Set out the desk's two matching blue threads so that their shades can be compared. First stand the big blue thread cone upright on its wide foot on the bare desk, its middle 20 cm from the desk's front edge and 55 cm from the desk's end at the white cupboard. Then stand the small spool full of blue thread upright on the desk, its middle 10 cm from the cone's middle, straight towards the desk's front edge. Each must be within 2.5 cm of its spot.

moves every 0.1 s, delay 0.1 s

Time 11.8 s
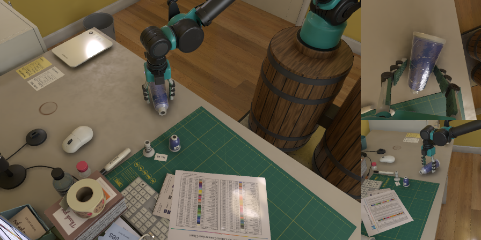C551 R487700442498599512598500522074

R501499501519500505500
R501499500519500504500
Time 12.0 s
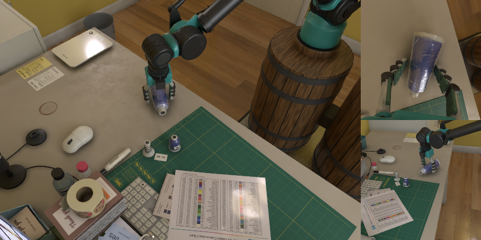C551 R487700442495597522598500522074

R501499500518500504500
R501499500518500505500
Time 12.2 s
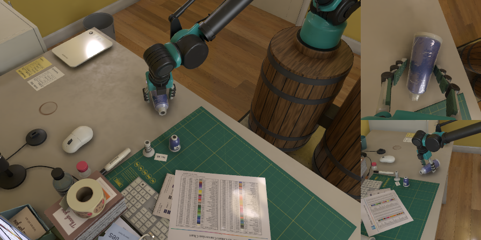C551 R487700442492592538598500522074

R501499501518500505500
R501499501517500504500
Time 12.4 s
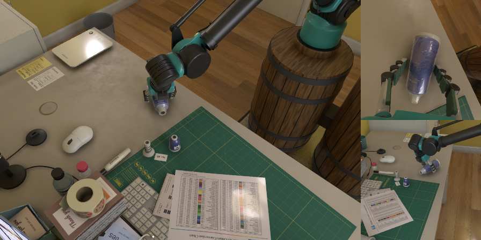C551 R487700443489586550598500522074

R501499500514500503500
R501499500510500502500
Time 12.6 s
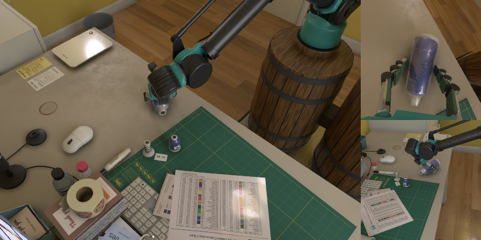C551 R487700443487580559598500522074

R501499500505500501500
hold
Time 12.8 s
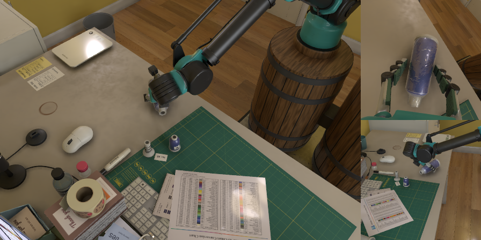C551 R487700442486577562598500522074

hold
R501498500500500500480
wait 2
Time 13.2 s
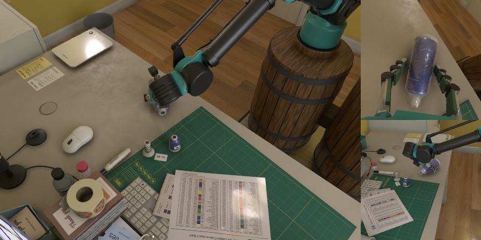C551 R487700442486577562598500522074

hold
hold
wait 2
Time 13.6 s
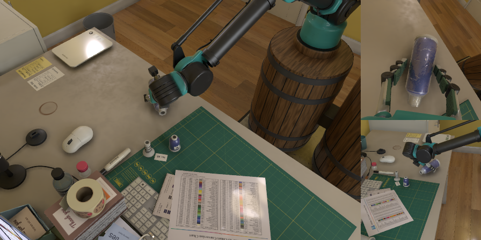C551 R487700442486577562598500522073

hold
hold
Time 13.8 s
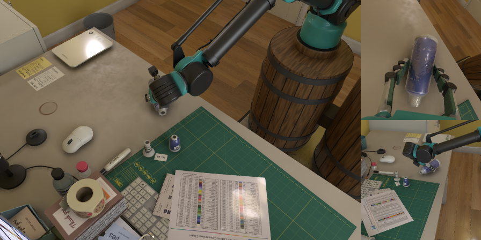C551 R487700442486577562598500522060

hold
R501496500
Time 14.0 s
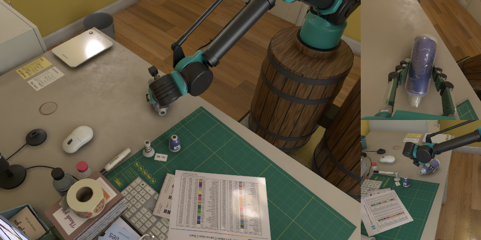C551 R487700442486577562598500522057

R501492500498501501496
R501488500495503502500
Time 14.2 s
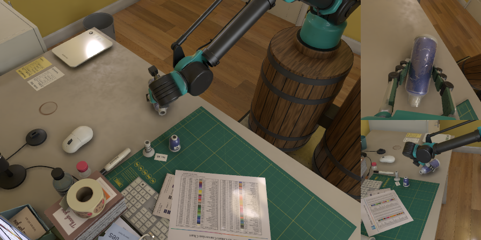C551 R487699442486577562598501521057

R501488500491505503500
R501487500488506503500
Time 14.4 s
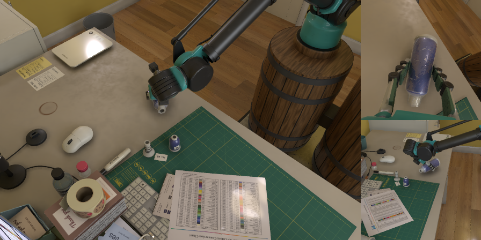C551 R487697442487581557598504517057

R502486500486506504500
R501486499485507505500
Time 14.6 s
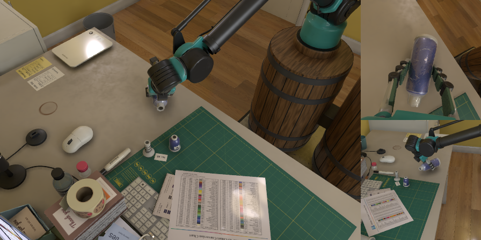C551 R487694442487586549599508512057

R500487499484508505500
R500488499483508505500
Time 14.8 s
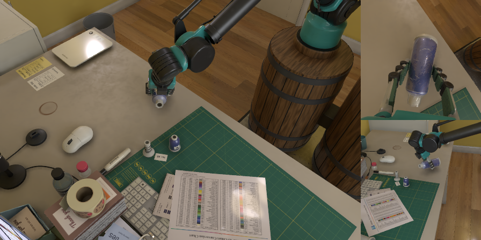C551 R487692442486591540599513505057

R501488500483508505500
R501487499484508505500
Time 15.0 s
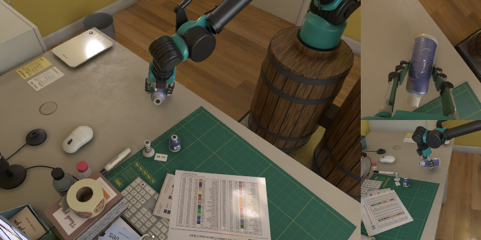C551 R487690442484594529598517497057

R499488498484507505500
R498489499484507505500
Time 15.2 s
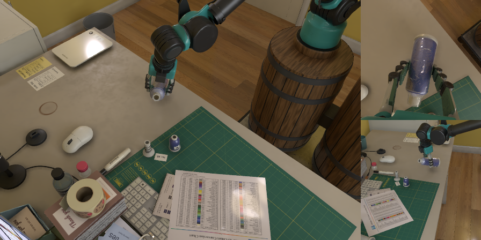C551 R486687441482597519597520489057

R497489498483508505500
R495490497483508505500
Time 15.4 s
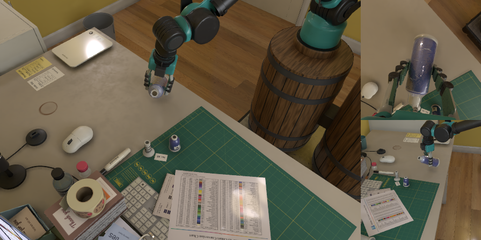C551 R485685441479598508596522480057

R494492497484508505500
R493493497484508505500
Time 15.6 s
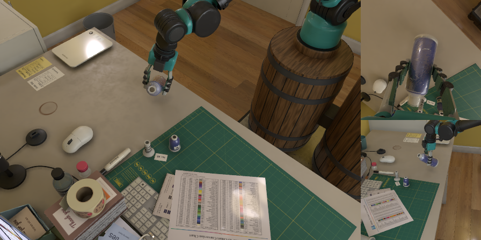C551 R484684440476597497593523472057

R493494497484508505500
R492495496484508505500
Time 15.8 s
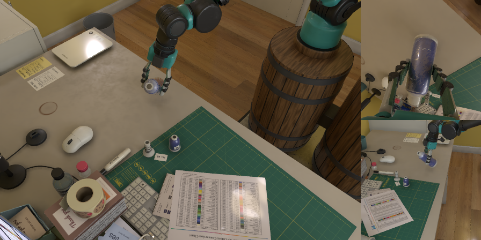C551 R482683439472595487590522463057

R492495496484507506500
R491496497483507506500
